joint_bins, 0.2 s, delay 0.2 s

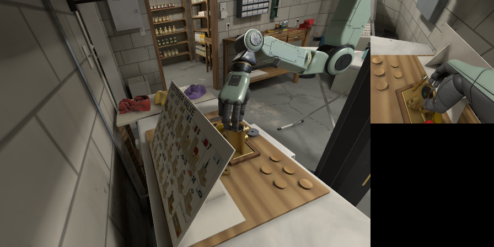R joints -20 1 113 26 -86 -41, 464 247 140, 0 2 -100, 42 91 2, 46, tips 20 24 149, 30 88 150, 8 89 150, -13 48 80. Torso joints 806. Base. Camera 499 752 476, 24 -80 -55, -97 -20 -13

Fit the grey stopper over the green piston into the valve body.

140 125 144 139 107 117 108 128 126 128 128 130 128 128 130 128 128 128 128 128 128 128 128
